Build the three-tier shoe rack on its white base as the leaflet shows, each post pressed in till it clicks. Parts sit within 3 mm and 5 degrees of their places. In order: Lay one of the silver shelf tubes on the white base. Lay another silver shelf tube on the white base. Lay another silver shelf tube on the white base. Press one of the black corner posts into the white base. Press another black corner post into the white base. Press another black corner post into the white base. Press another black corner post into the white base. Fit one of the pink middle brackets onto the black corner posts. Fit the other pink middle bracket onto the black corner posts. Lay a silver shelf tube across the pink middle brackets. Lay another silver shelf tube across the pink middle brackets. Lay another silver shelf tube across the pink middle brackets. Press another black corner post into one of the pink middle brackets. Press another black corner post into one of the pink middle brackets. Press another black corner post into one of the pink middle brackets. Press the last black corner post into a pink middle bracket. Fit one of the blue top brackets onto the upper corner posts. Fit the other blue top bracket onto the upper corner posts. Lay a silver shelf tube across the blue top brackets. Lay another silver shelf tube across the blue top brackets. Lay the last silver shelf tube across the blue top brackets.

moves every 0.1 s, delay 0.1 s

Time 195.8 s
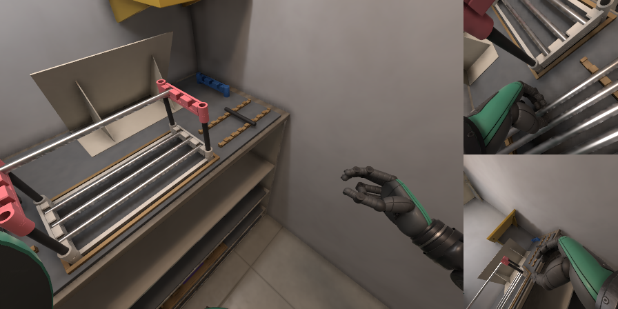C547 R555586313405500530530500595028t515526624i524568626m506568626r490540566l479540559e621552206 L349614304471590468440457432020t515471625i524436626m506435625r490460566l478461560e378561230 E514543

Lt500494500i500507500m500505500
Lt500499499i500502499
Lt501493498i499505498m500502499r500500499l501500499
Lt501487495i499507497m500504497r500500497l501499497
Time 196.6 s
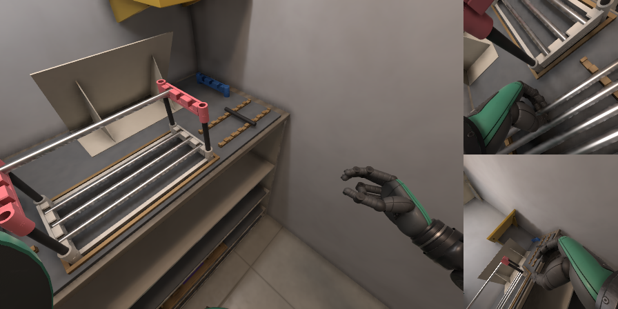C547 R555586313405500530530500595028t515526624i524568626m506568626r490540566l479540559e622552206 L349614304471590468440457432011t515466624i524440626m506440625r490460563l479461557e378561230 E514543

Li499509497r500500497l500500498
hold
Lr500499497l500499498
L500497500
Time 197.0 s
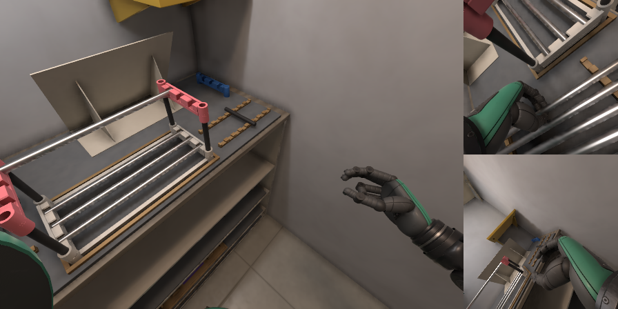C547 R555586313405500530530500595028t515526624i524568626m506568626r490540566l479540559e622552206 L349614304471590468440457432011t515466624i524440626m506440625r491460559l479461554e378561230 E514543

L500483500
L502469497501499500500r499499499l500499498
L513465484505495498500
L525469467509490496500e519516455
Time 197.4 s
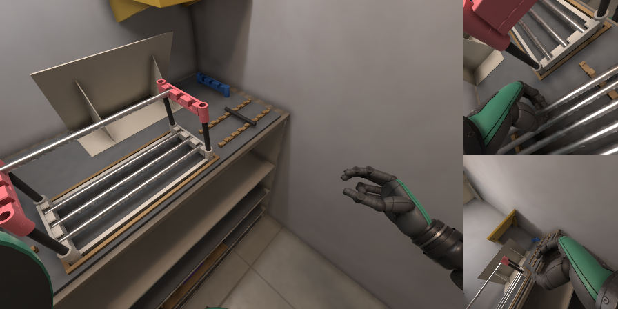C547 R555586313405500530530500595028t515526624i524568626m506568626r490540566l479540559e622552206 L350608304471590468441457432011t515466624i524440626m506439625r490459557l478459552e378561229 E514543

L533474456512487495500t502486495r500499499e530522444
L536478454514485494500
L535476459513485493500
L534471466512485492500
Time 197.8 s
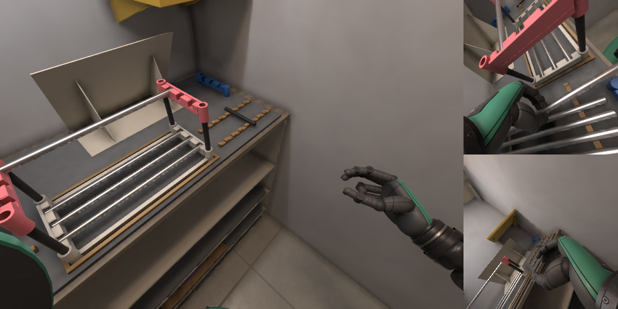C547 R555586313405500530530499595028t515526624i524568626m506568626r490540566l479540559e622552207 L364596288482597482453475415011t515466624i524440626m506439625r490458556l478459551e389569210 E514543

L531461477511485491500
L528453486510485489500
L523447496508486488500
L519445503506487488500
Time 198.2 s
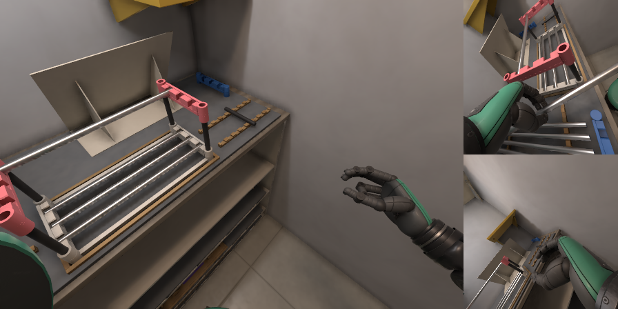C547 R555586313405500530530500595028t515526624i524568626m506568626r490540566l479540559e621551206 L375582280493600494468492406011t515466624i524440626m506439625r490458556l478459551e402575200 E514543

L516444510504488489500
L515444514504489489500t503486496r500499500l500499500e471481519
L515445518503489490500
L516447522503488491500
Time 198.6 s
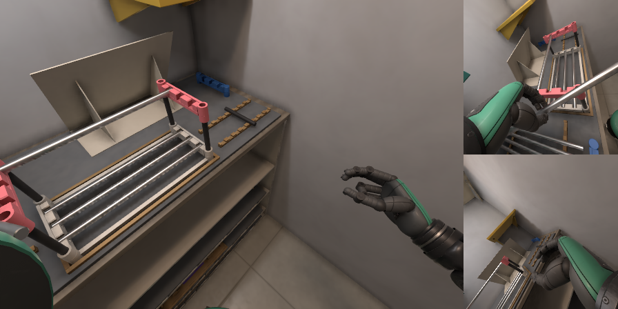C547 R555586313405500530530500595028t515526624i524568626m506568626r490540566l479540559e622551206 L384557284511599503486504401011t515466624i524440626m506440625r490457556l478458551e394572206 E514543

L521453528502485492500
L526460533501483494500
L531473538499481497500
L534486541498480500500
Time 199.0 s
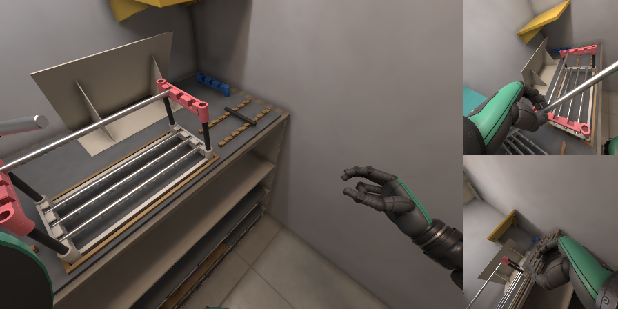C547 R555586313405500530530500595028t515526624i524568626m506568626r490540566l479540559e622551206 L391541295518598507504507400011t515466624i524440626m506440625r490457556l478458551e382561215 E514543

L536500541497480502500e482471535
L536510541496480504500e484471541
L535518540495481505500e488471549
L535523540494481506500e491472556
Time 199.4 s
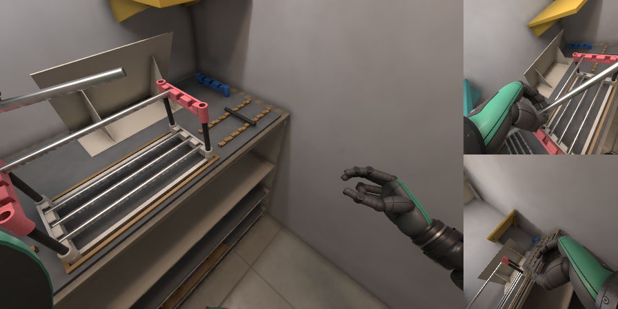C547 R555586313405500530530500595028t515526624i524568626m506568626r490540566l479540559e621551206 L407540314513599507534502406011t515466624i524440626m506440625r490457556l478458551e374549229 E514543

L534524539495481506500e498470561
L533525538495480506500e504466561
L531527535496480505500
L528527531497480505500
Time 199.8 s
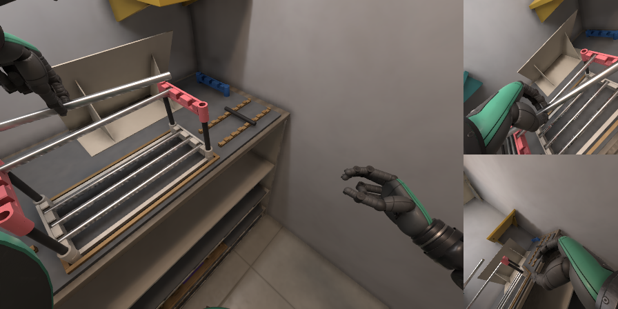C547 R555586313405500530530500595028t515526624i524568626m506568626r490540566l479540559e622551206 L418549327505600501554498416011t515466624i524440626m506440625r490457556l478458551e372535253 E514543

L518527521499483503500
L508525509501487501500e509489517
L501516502502493500500e503496504
Le501498500
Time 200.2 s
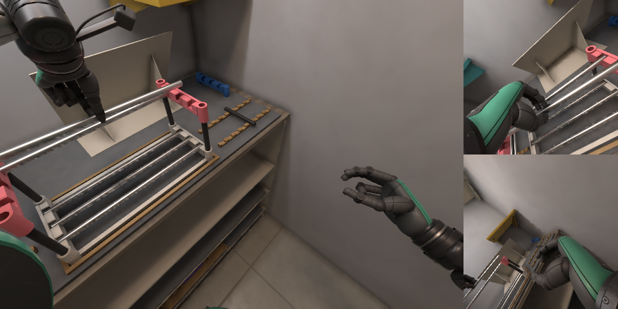C547 R555587313405500530530500595028t515526624i524568626m506568626r490540566l479540559e621552206 L426562337501600499574499432011t515466624i524440626m506440625r490457556l478458551e376526269 E514543

hold
hold
hold
hold
